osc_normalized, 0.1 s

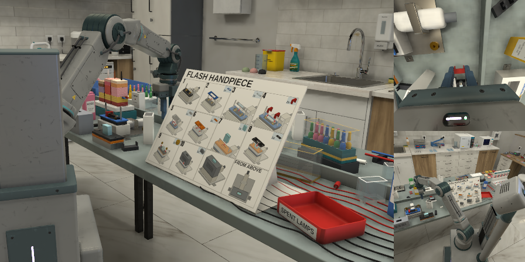R 475 -445 70, -1 1 -100, 35 -94 -1, 25. Base. Camera -893 -51 384, 91 -34 -25, -34 -94 2

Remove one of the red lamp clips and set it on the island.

[0.001, 0.002, -0.073, 0.000, 0.000, 0.000, 0.77, 0.000, 0.000, 0.000]
